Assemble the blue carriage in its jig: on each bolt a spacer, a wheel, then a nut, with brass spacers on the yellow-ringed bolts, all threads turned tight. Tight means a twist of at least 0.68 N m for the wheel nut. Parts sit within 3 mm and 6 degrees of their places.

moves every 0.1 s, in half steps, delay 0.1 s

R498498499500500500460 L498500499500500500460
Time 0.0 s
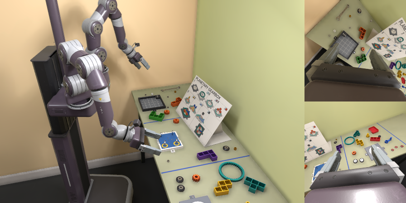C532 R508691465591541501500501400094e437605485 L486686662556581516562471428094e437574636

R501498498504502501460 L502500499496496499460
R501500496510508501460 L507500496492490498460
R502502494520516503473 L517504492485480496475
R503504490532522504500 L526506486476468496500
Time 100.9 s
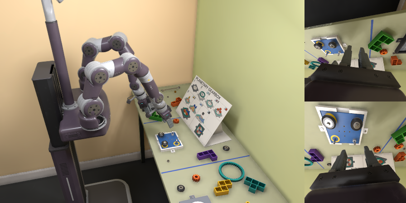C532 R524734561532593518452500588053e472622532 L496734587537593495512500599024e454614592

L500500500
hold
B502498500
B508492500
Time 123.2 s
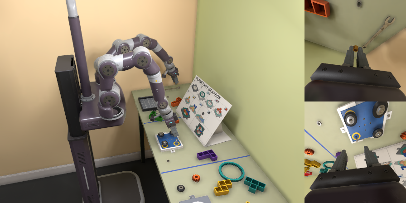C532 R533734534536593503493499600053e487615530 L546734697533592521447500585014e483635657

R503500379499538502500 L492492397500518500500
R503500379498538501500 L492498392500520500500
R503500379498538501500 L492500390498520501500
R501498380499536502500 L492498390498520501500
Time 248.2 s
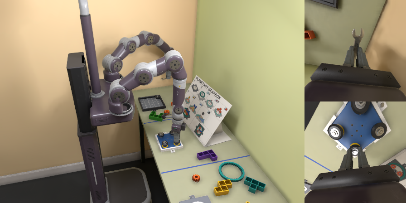C532 R535750543499600500512500599020e526624541 L532734717500600500471500596013e489638678

R499500498500400500500
R501498498500400500500
R501498498500400500500
R498498499500400500500
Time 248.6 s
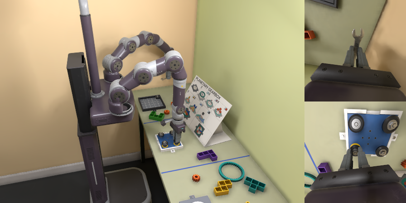C532 R535751542500600499440500580020e526624542 L532734717500600500471500596013e489638678

R498498499502398501500
R499498498502406501500
R499500498500442500500
hold
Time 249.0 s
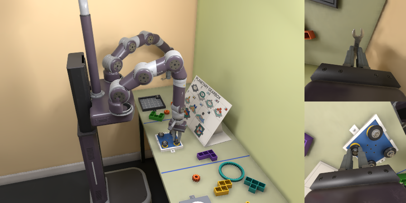C532 R535750542500600499402500521020e526624542 L532734717500600500471500596013e489638678

hold
R496498499501484498500
R496500499501470498500
R497500497500478500500
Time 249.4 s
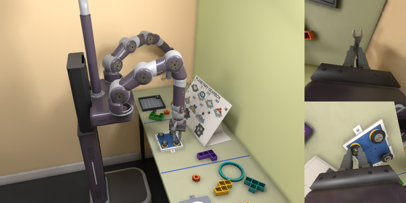C532 R535750543500600499400500509020e525624542 L532734717500600500471500596013e489638678

hold
hold
R498498499500502500480
hold
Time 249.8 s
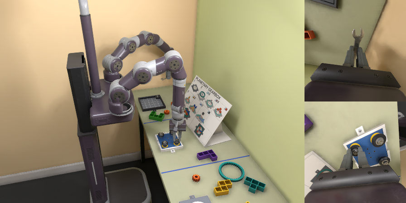C532 R535751542500600499400500503020e525624542 L532734717500600500471500596013e489638678

hold
hold
R498500499500506500500
R498500499500544500500
R498500499501584498500
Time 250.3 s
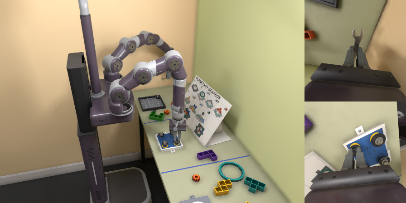C532 R535751543500600499400500510012e526624542 L532734717500600500471500596013e489638678

R499500498500600500500
R499500498500602500500
R499500498500604500500
R499500498500604500500
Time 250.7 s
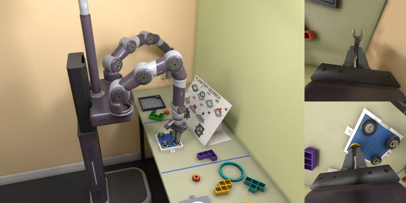C532 R535751543500600500434500575012e526624541 L532734717500600500471500596013e489638678

R499500498498604499500
R499500498500604500500
R499500498500604500500
R499500498500602500500
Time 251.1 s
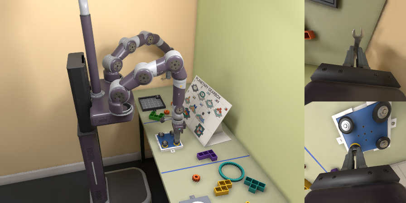C532 R535751543500600500508500600012e526624541 L532734717500600500471500596013e489638678

R499500498500602500500
R499500498500604500500
R499500498498604499500
R499500498498602499500
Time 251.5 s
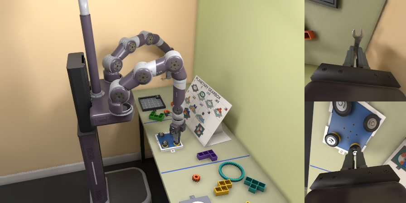C532 R535751543499600501577500564012e526624541 L531734717500600500471500596013e489638678

R499500498498602499500
R499500498498604499500
R499500498498604499500
R499500498498596499500
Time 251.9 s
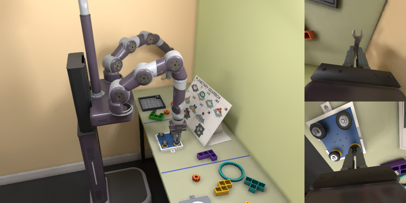C532 R535751543499600501600501491012e526624541 L532734717500600500471500596013e489638678

R499500498498558499500
R499500498501522498500
hold
hold
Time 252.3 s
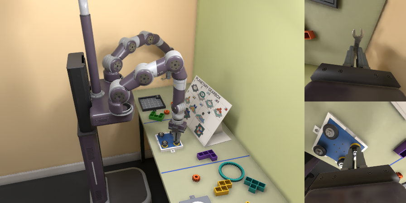C532 R535751543500600500590501456012e526624541 L531734717500600500471500596013e489638678

hold
R501500498501500498510 L500496485502494501500
R501500498501500498509 L500496477502490501500
L499498481500492500500
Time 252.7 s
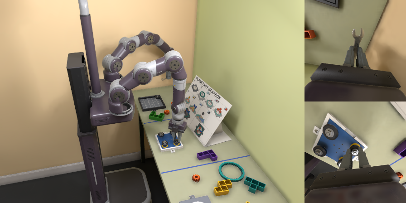C532 R535751543500600500590500456021e525624541 L532734715500600500467500594013e489636677

hold
R496498499500500500500
hold
hold
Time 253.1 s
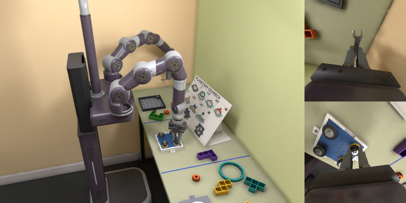C532 R535751543500600500590500456021e525624541 L532734714500600500466500594013e489636677

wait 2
Re494502500
Re487504501
R498498499e482504499 L499496496500498500500
R498490499 L502496469500486500500
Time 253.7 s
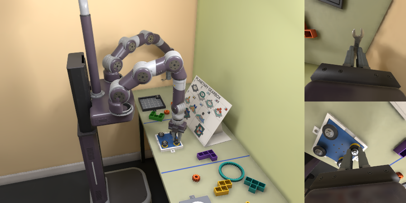C532 R535751543500600501590500456021e525624541 L532734714500600500466500594013e489636676

R498480499e494484500 L504498439500472500500
R497464495e483468493 L504496414500460500500
R498448491500502500500 L504496400500454500500
R502438478499508502500 L505496396500452500500
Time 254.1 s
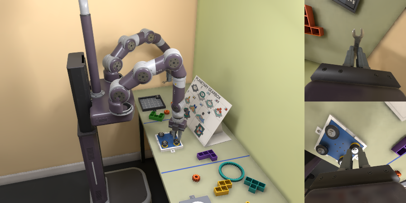C532 R535746543500600501590500456021e522618540 L533734700500600500444500583013e491629668

R510446463499514502500 L507496396500452500500
R521464444500520500500 L507498396500454500500
R528480425500526500500 L509498397498454499500
R529492421500526500500 L509496397498454499500
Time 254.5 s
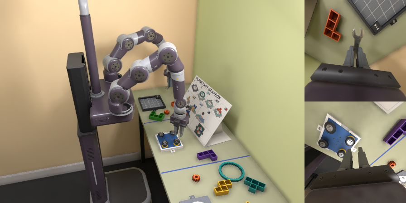C532 R539735533500600501584500446021e518612531 L535734677500600501419499558013e493624655

R525498428500522500500 L507498396498456499500
R518500447498516499500 L507498396500458500500
R511498466498510499500 L507498398500458500500
R505498483498506499500 L507498398498458499500
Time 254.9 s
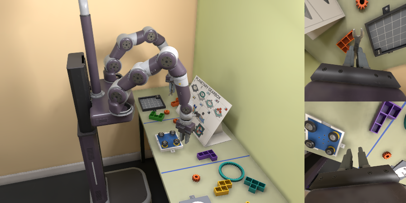C532 R544735519500600501575500434021e518613523 L537734655500600501404499528013e495622642

L506498400498458499500
R500498500500500500500 L508498409498462499500
L507498421498468499500
R498498501 L503498443498478499500
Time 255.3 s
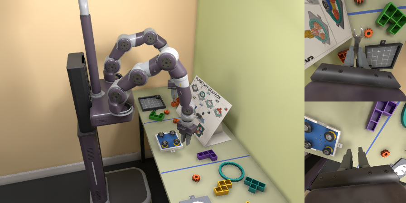C532 R545735518500600501574500433021e518613523 L538734634500600501400500499013e496621630

L501498465498486499500
L500498484498492499500
hold
L500498500500500500500
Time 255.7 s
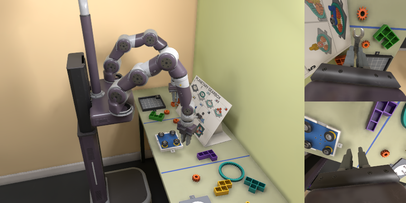C532 R545735518500600501574500433021e518613523 L539734627500600500401500489013e497621628

hold
L498498501
hold
hold
R499498504
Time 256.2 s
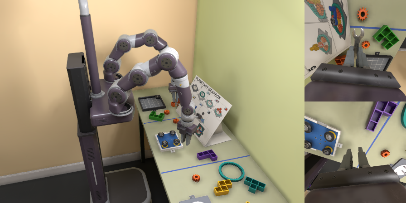C532 R545735518500600501574500433021e518613523 L539734627500600500401500489013e497621628

L497498503
R499496504
hold
hold
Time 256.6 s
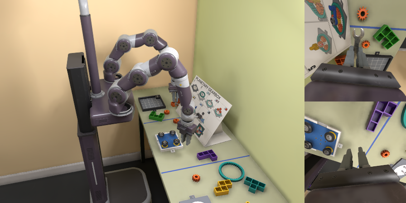C532 R545735518500600501574500433021e518613523 L539734627500600500401500489013e497621628

L498498501
B499498500
B495489500
B488476500
B482464500
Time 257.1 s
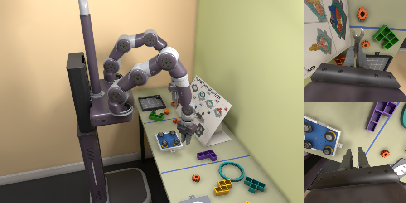C532 R544734516500600500574500433021e517613518 L538735625499600499401499489013e495621623

B478456500
B475450500
B473447500
B474448500
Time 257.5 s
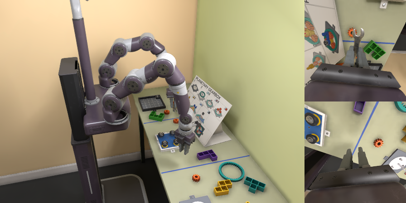C532 R539735493500600501574500433021e511613495 L533734602500600500401500489013e490621599

B477454500
B481462500
B486472500
B493485500
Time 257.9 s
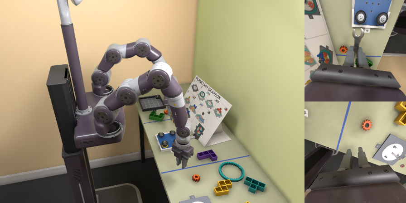C532 R534735472500600501574501433021e507613477 L528734581500600500401500489013e486622581

hold
hold
hold
hold
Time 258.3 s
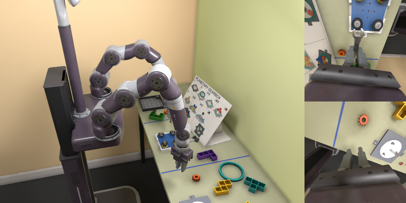C532 R534735471500600501574500433021e507613476 L528734580499600500401499489013e485622580

hold
hold
hold
hold
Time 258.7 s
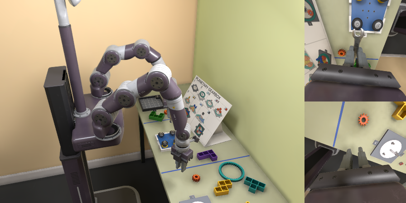C532 R533735470500600501574501433021e507613475 L527734579500600500401500489013e485621580

L497508503
L496516501
L494530500
L494542500
